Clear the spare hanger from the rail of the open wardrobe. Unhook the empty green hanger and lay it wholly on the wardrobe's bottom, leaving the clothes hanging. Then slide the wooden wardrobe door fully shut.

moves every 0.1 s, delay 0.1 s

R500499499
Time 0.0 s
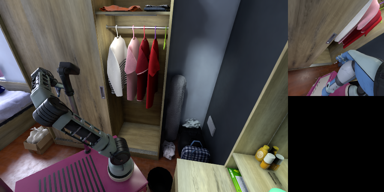C531 R345631482500600500582500558081t513490603i518589604m503590605r489590602l476588586e387598383

hold
Ri501500500r500491501l500498501
R500500500m501500500r500464495l502480506
Ri502500500m502500500r502446473l505455497
Rr502455456l506448474
Rl504466460
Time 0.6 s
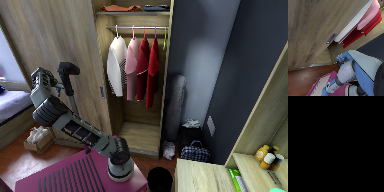C531 R345631483500600500582500558081t513490603i519589604m504590605r489555597l478567591e387598383

Rr501496480l502488467
Rl500499487
Rm500499500r500500496l500500496
R501492498502500499500t500501500r500501496l500501498
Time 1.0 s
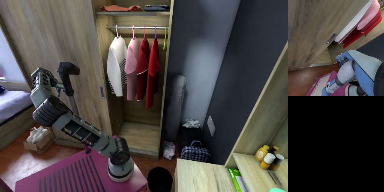C531 R345631483500600500582500558081t513489603i520589604m505590605r492533559l482532552e387598383

R502480496504499498500i500499500
R503468493507497498500m500499500
R505457491510497497500t500502501i500498501m500498500
R506450489511497496500e512494489
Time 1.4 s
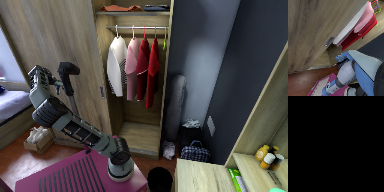C531 R346623481502600506580495559081t513491603i520588604m505589605r492534556l482533550e389597380

R507448489511497496500t500503501i500498501m500497500e512493490
R509447489512497496500e511494490
R508448489512496496500m500499500e510495490
R509450489511496496500t500504501m500499500e510495491
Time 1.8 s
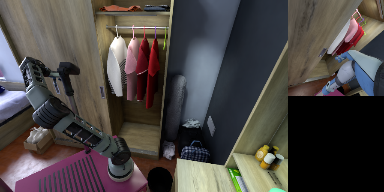C531 R349600477507597523577480561080t513493604i520586605m505586605r492534555l482533550e394595376

R511450489511497496500t500512502i500495501m500494500r500500498l500500498e510495492
R513450489512497497500t500503500i500498500m500499500r500499500l500499500e511495492
R514450490512496497500t500514501i500494501m500493500r500500499l500500499e512494492
R516451489512496498500t500496499i500500499m500499500r500500501l500500501e514494492
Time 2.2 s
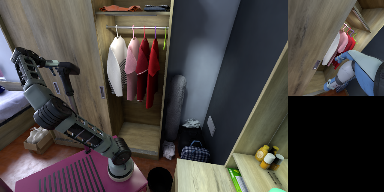C531 R354578473511591540572465560068t513501606i520582606m505582605r492534554l482533549e398593372

R519451489511497498500t500504500i500497500m500494500l501500500e515493492
R522453489511497498500t500513500i500493501m500491500r500501498l501500498e517493491
R525456490511496498500t500498500i501500500m500498500r500500501l501500500e520493489
R530459490511496499500t500507500i500495500m500495500r500500499l500500499e525492486
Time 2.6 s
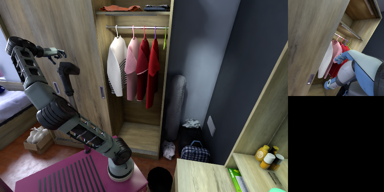C531 R362556469511582556567453557060t513505606i520579606m505577605r492534555l482533549e405589369

R536463491510497500500t500492499i500502499m500503500r500500502l500500502
R541468493508497501500t500495498i500499499m500501500r500500501l500500501
R545473497507498501500t500496500i500501500m500498500r500500501
R547478501506498502500t500510500i500495500m500491499r500500498l500500498
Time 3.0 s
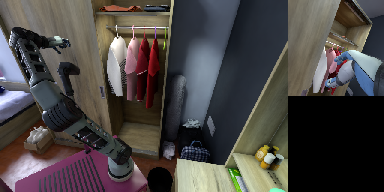C531 R377539465507573568564445553059t513505605i520577606m505575605r492534555l482533550e417586362

R549481504505498503500t500502500i500499500m500498500r499500500l500499500
R550485507503498503500t500511499i500495500m500496499r500500499l500500499e530495491
R550488510502498503500t500495499i500499500m500502501r500500501l500500501
R551490513502499503500t500498499i500497499
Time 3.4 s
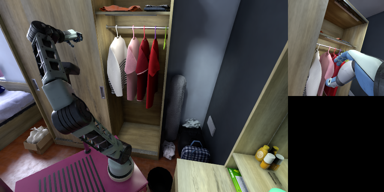C531 R399530467502568573565444551051t513509605i520574606m505571605r491534555l482532549e430584357

R550491514501499503500t500498499i500501499m500500501
R550493516500499504500t500500499m500499500
R549494518500500504500t500509500i500497501m500494499r500500499l500500499e520495505
R549495520500501504500t500502500i500495500m500498499r500500501l501500500
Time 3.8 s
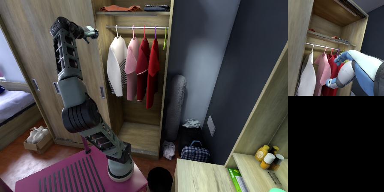C531 R422526473496567574567447552051t513509604i520573605m505571606r492534555l482533550e440582356

R548496521500501504500t500511500i500493500m500495499r500500499l500500499
R548496522499501503500t500499500i500498500m500499500r500500501l500500501
R547497523499502503500t500506500i500498500m500497500r500500499
R546498526499503503500t501511498i500494499m500493499r500500498l500500498
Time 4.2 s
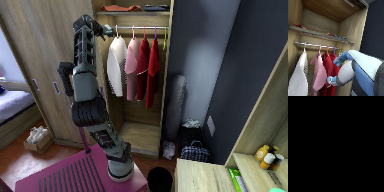C531 R443524482493568573570451552038t513516604i520567605m505566605r492534555l482533549e447579360

R545498527499504503500t500499500i500499500m500500501r500500501l501500500e512492524
R544498528498504503500t500499500i500499500m500499500r500500501
R543499528498505503500t499495501i500500501l500500501
R543500529499507503500t500501500i500499500m500499500
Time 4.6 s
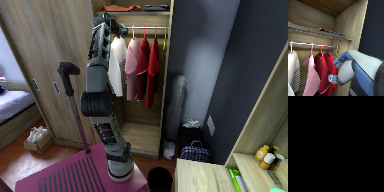C531 R464523494493569572575456549034t513518604i520565605m505564605r492534555l482533549e452576371

R542500530499508502500t501510498i500495499m500495499r500500499l500500499
R541501531499509501500t500502500i500498500m500499500r499500500l501500500
R541502532499510501500t501512498i499493499m500494499r500500499l500500499
R540503532500512500500t499497501i500498501m500498501r500500501l500500501
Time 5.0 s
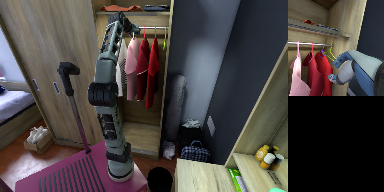C531 R484524508499571571582460541026t513523603i520562605m505560604r492534555l482533549e455573386

R539505533501514500500t500506499i500496500m500496500r500501500l500501500
R538507532501515499500t501512496i500493498m500493498r500500498l500501498
R538508532502517498500t500497501i500499500m500500501r500500501l500500501
R534509529503517496500m500502501r500500501l500499501
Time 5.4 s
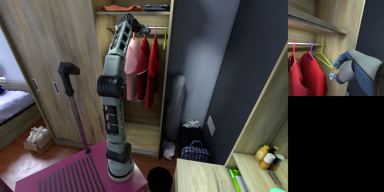C531 R502526522513571570588460524016t513528603i520557605m505556604r492534555l482533549e459572403

R530511526504517495500t499489503l500500501
R526511523504517495500
R523512521504517494500l501500500
R521513518505517493500
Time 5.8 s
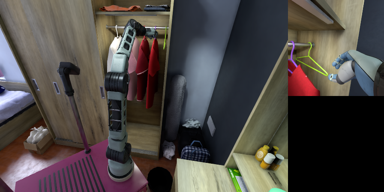C531 R517531534535566567589454498024t513521605i520558605m505558605r492534556l482533550e464574418

R520514516506517493500
R518515514506516493500
R516515513505515492500
R514512510504512493500
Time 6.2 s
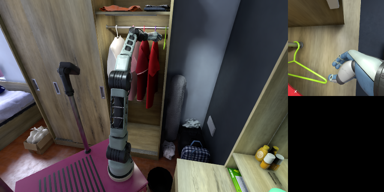C531 R528537542558556560580447472025t513521605i520558605m505558605r492534556l482533550e466577428

R510509508504509494500
R505505503502506496500
hold
R500499499
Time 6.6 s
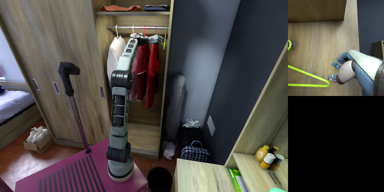C531 R533542545570547553570442459025t513521605i520558605m505558605r492534556l482533550e467579435

hold
hold
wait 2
R498497497
hold
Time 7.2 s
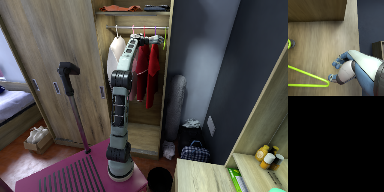C531 R533542545571547553570442458025t513521605i520558605m505558605r492534556l482533550e467579436

hold
hold
R502502508
R505504517
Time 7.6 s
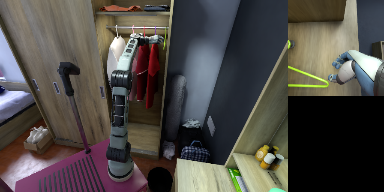C531 R533541545571547553570442458025t513521605i520558605m505558605r492534556l482533550e467579435

R508507523
R510508522501500500500
R510510518
R509509511
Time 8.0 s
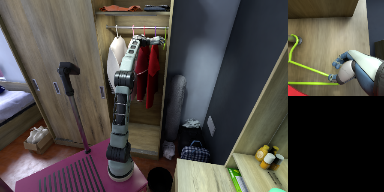C531 R537545555570547553570442458025t513521605i520558605m505558605r492534556l482533550e469583445

R508508505
R507508502
R506506502
R506505502
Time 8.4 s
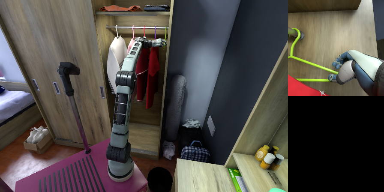C531 R541549558571547553570442458025t513521605i520558605m505558605r492534556l482533550e471584448

R504504500
hold
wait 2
R500500499m500502500
R501502500t500505500i500496500m500497500
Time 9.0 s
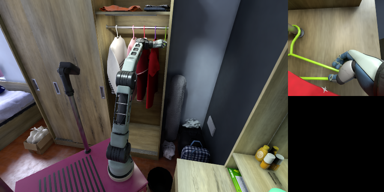C531 R542551559571547553570442458024t513521605i520558605m505557605r492534556l482533550e471585448

Rt500506500i500495500m500496500
Rt500506500i500495500
Rt500505500i500495500m500496501
Rt500505500i500495500m500496500
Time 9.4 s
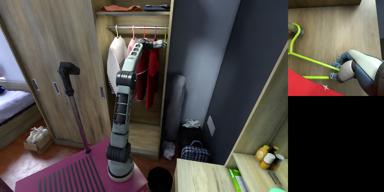C531 R543552559571547553570442458015t513526605i520553605m505553605r492534556l482533550e472585448

Rt500505500i500495500m500495500
Rt500505500i500495500m500495500
Rt500505500i500495500m500495500
Rt500505500i500494500m500495500
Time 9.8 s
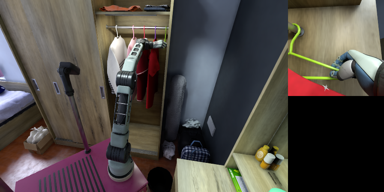C531 R543552559571547553570442458004t513531605i520548606m505548605r492534556l482533550e472585448

Rt500507498i499496499m500497499
Rt502518492i498491496m499493496r500500498l500500498
Rt503526486i497487493m499490493
Ri497486493m499490494r500500497
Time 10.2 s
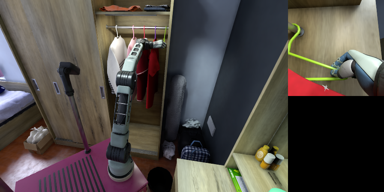C531 R543552559571547553570442458000t513536604i520545606m505543604r492534556l482533550e472585448

Rt503522488i496484492m500490494l501500498
Rr500500498
Rt502520489i495487494m499491495r500500498l501500498
Rt504523486i497486493r500500498l500500498
